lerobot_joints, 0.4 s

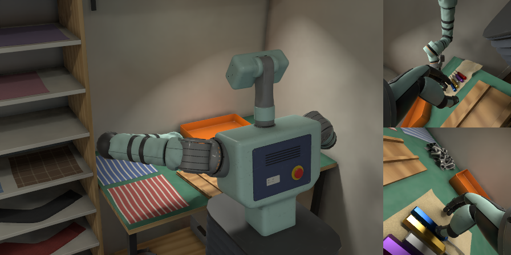R joints 36 56 -46 127 52 -91 89, 446 -184 26, -1 0 -100, 99 12 -1, 35, tips 11 14 104, 17 62 105, 3 62 105. L joints 78 59 -84 121 109 -21 -29, 374 0 107, -1 -37 -93, 3 93 -37, 30, tips 13 -18 104, 18 -61 106, 4 -61 105. Torso joints 197. Base. Camera -899 811 1013, 78 -44 -44, -48 -87 2
{"right_j1.pos": 36.5, "right_j2.pos": 56.3, "right_j3.pos": -45.7, "right_j4.pos": 127.3, "right_j5.pos": 51.8, "right_j6.pos": -90.9, "right_j7.pos": 88.7, "right_grip.pos": 44, "right_thumb_x.pos": 11.1, "right_thumb_y.pos": 13.7, "right_thumb_z.pos": 104.3, "right_index_x.pos": 17.3, "right_index_y.pos": 61.7, "right_index_z.pos": 105.2, "right_middle_x.pos": 3.5, "right_middle_y.pos": 61.8, "right_middle_z.pos": 105.3, "left_j1.pos": 78.2, "left_j2.pos": 58.8, "left_j3.pos": -84.5, "left_j4.pos": 121.4, "left_j5.pos": 109.0, "left_j6.pos": -20.5, "left_j7.pos": -28.7, "left_grip.pos": 37, "left_thumb_x.pos": 12.8, "left_thumb_y.pos": -18.2, "left_thumb_z.pos": 104.4, "left_index_x.pos": 17.8, "left_index_y.pos": -60.7, "left_index_z.pos": 105.5, "left_middle_x.pos": 3.5, "left_middle_y.pos": -60.6, "left_middle_z.pos": 105.2, "t1.pos": 197.1, "forward.pos": 0.0, "left.pos": 0.0, "turn_left.pos": 0.0}

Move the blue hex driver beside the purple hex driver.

{"right_j1.pos": 35.3, "right_j2.pos": 55.9, "right_j3.pos": -46.3, "right_j4.pos": 126.4, "right_j5.pos": 49.2, "right_j6.pos": -89.0, "right_j7.pos": 88.0, "right_grip.pos": 36, "right_thumb_x.pos": 14.1, "right_thumb_y.pos": 19.3, "right_thumb_z.pos": 104.1, "right_index_x.pos": 17.2, "right_index_y.pos": 61.6, "right_index_z.pos": 105.2, "right_middle_x.pos": 3.5, "right_middle_y.pos": 62.1, "right_middle_z.pos": 105.2, "left_j1.pos": 78.2, "left_j2.pos": 58.7, "left_j3.pos": -84.2, "left_j4.pos": 121.1, "left_j5.pos": 109.5, "left_j6.pos": -20.9, "left_j7.pos": -28.9, "left_grip.pos": 37, "left_thumb_x.pos": 12.7, "left_thumb_y.pos": -17.4, "left_thumb_z.pos": 104.5, "left_index_x.pos": 17.5, "left_index_y.pos": -61.5, "left_index_z.pos": 105.7, "left_middle_x.pos": 3.5, "left_middle_y.pos": -61.3, "left_middle_z.pos": 104.4, "t1.pos": 196.3, "forward.pos": 0.0, "left.pos": 0.0, "turn_left.pos": 0.0}
